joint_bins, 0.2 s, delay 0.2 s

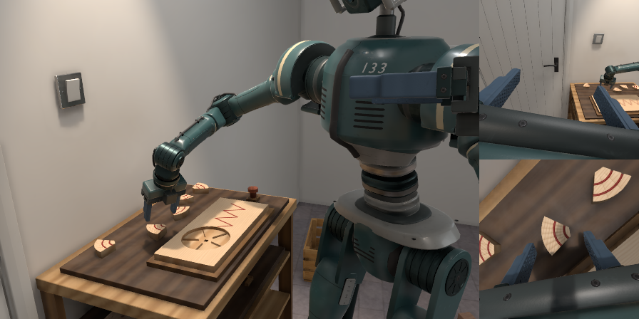R joints 31 66 -51 106 42 -93 -59, 393 -442 92, 4 -43 -90, -100 -10 0, 71. L joints 30 35 38 119 -74 94 -30, 388 306 519, 55 -84 -7, -83 -52 -21, 110. Torso joints 484. Base. Camera 728 614 591, -47 -83 -31, -86 50 -3

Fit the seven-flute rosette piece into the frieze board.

129 126 128 125 127 128 127 165 128 128 128 128 128 128 128 255 128 128 128 128
